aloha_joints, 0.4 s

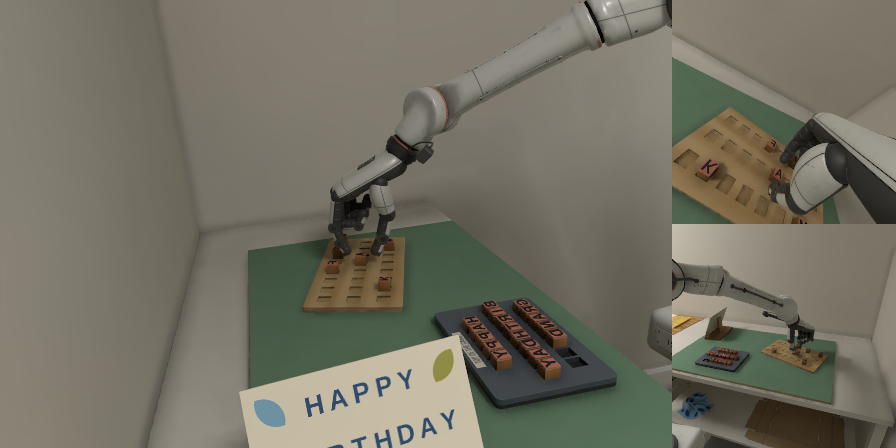R joints 40 19 97 13 31 -39, 609 -391 60, 3 -2 -100, 91 -42 4, 20, tips 22 38 177, 22 96 178, 9 62 105, -14 57 94, -30 56 84. Torso joints 410. Base. Camera 890 456 431, -25 -91 -34, -95 30 -9
[0.703, 0.328, 1.698, 0.224, 0.548, -0.678, 0.14, 0.022, 0.038, 0.177, 0.022, 0.096, 0.178, 0.009, 0.062, 0.105, -0.014, 0.057, 0.094, -0.030, 0.056, 0.084, 0.410, 0.000, 0.000, 0.000]

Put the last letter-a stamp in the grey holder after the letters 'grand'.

[0.705, 0.348, 1.706, 0.259, 0.514, -0.696, 0.09, 0.022, 0.044, 0.177, 0.022, 0.089, 0.178, 0.009, 0.062, 0.105, -0.014, 0.057, 0.094, -0.030, 0.056, 0.084, 0.410, 0.000, 0.000, 0.000]
